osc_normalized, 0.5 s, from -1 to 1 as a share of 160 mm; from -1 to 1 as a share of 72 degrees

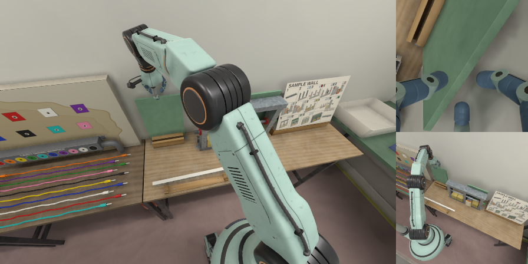R 645 268 367, 31 0 -95, 95 0 31, 36, tips 0 -26 147, 23 13 147, -22 13 147. Base. Head -12 50. Camera 44 194 759, 63 -13 -77, -21 -98 0

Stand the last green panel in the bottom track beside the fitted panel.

[0.048, -0.001, -0.122, 0.000, 0.000, 0.000, 0.50, 0.000, 0.000, 0.000, 0.000, 0.000, 0.000, 0.000, 0.000, 0.000, 0.000, 0.000, 0.000, 0.000, 0.000]
